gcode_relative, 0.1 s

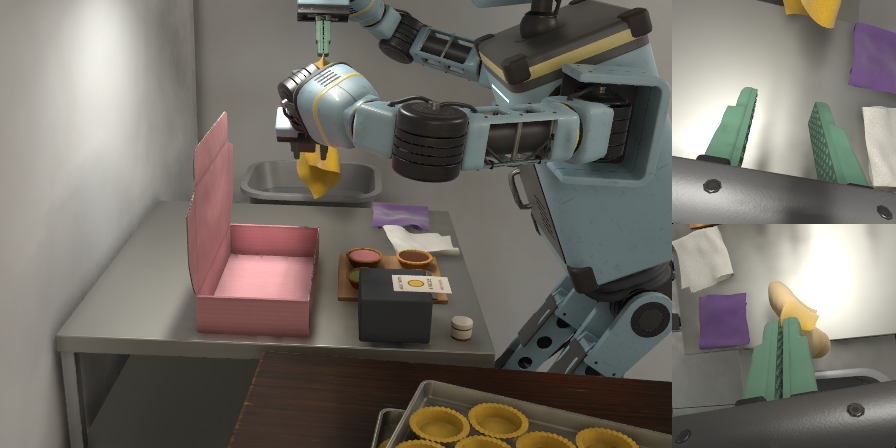R 503 -203 362, -4 49 -87, 100 8 0, 2. L 517 34 199, -2 -71 -70, -100 4 0, 40. Base. Camera 460 1450 580, 0 -94 -35, -100 -1 3

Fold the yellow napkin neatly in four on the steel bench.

T1 G91 G1 X-0.8 Y0.6 Z0.3 A0.0 B0.0 C2.8 S4.7
T2 G91 G1 X-0.6 Y-0.8 Z-0.1 A-0.5 B0.1 C-0.4 S39.9
